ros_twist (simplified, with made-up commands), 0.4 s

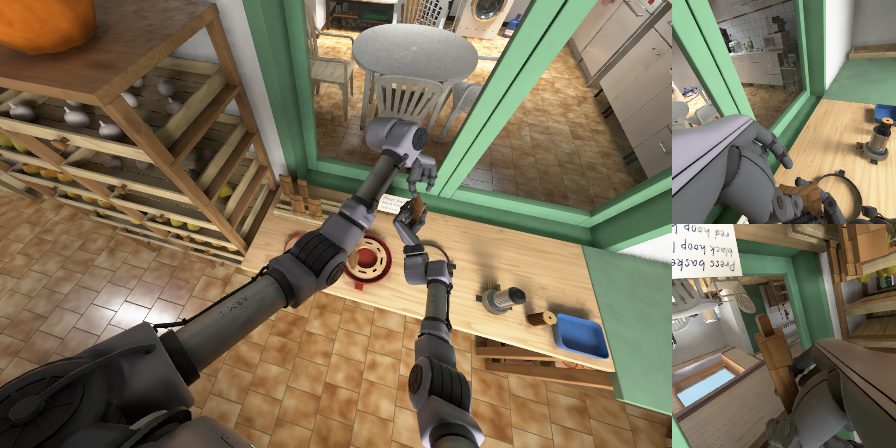R 713 -5 308, 83 -3 56, 18 96 -22, 16, tips 15 24 123, 22 64 124, 5 46 61, -12 42 56, -28 40 50. L 695 5 396, -20 -33 -92, -87 49 2, 17, tips 15 -24 124, 22 -69 125, 5 -43 74, -11 -40 66, -27 -38 59. Base. Head 28 61. Camera 218 31 925, 43 23 -87, 47 -88 0

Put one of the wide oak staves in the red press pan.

right_twist: {linear: {x: 0.000, y: 0.000, z: 0.000}, angular: {x: 0.00, y: 0.00, z: 0.00}}
right_gripper: {position: 0.001}
right_thumb: {thumb_x: 0.000, thumb_y: 0.000, thumb_z: 0.000}
right_index: {index_x: 0.000, index_y: 0.000, index_z: 0.000}
right_middle: {middle_x: 0.000, middle_y: 0.000, middle_z: 0.000}
right_ring: {ring_x: 0.000, ring_y: 0.000, ring_z: 0.000}
right_little: {little_x: 0.000, little_y: 0.000, little_z: 0.000}
left_twist: {linear: {x: 0.000, y: -0.010, z: -0.074}, angular: {x: 0.00, y: 0.00, z: 0.00}}
left_gripper: {position: 0.005}
left_thumb: {thumb_x: 0.001, thumb_y: -0.008, thumb_z: -0.001}
left_index: {index_x: 0.001, index_y: 0.009, index_z: -0.001}
left_middle: {middle_x: 0.000, middle_y: 0.001, middle_z: -0.002}
left_ring: {ring_x: 0.000, ring_y: 0.000, ring_z: 0.000}
left_little: {little_x: 0.000, little_y: 0.000, little_z: 0.000}
cmd_vel: {linear: {x: 0.000, y: 0.000}, angular: {z: 0.000}}
head: {pan: 0.00, tilt: 0.00}
